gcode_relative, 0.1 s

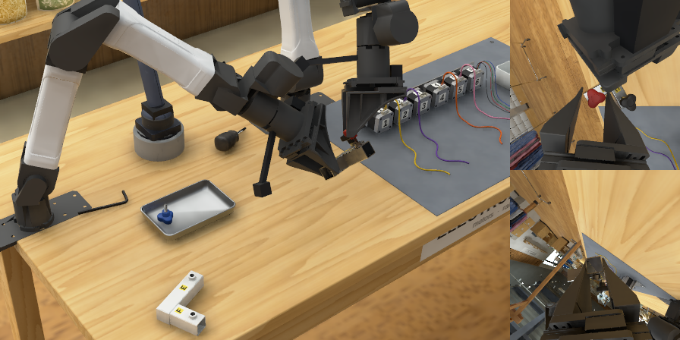R 352 134 95, 41 70 -59, -69 -18 -70, 25. L 344 181 157, 45 -31 -84, -67 50 -55, 40. Camera 1216 -700 986, -63 49 -60, 60 80 2

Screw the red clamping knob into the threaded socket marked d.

T1 G91 G1 X0.0 Y0.0 Z0.0 A0.0 B0.0 C0.0 S14.6
T2 G91 G1 X-0.2 Y0.1 Z-0.8 A-7.6 B-0.9 C8.0 S39.9
